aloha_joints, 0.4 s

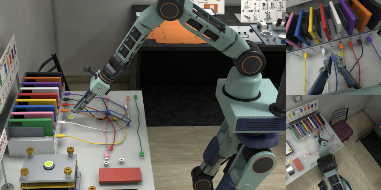R joints 1 51 -18 102 121 22 55, 678 -133 91, 62 0 -78, 1 -100 1, 15. Torso joints 419. Base. Camera 532 1285 1041, -8 -84 -53, -100 7 4
[0.025, 0.896, -0.318, 1.782, 2.110, 0.385, 0.959, 0.11, 0.419, 0.000, 0.000, 0.000]

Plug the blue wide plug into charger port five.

[0.029, 0.974, -0.311, 1.694, 2.114, 0.379, 0.977, 0.00, 0.419, 0.000, 0.000, 0.000]
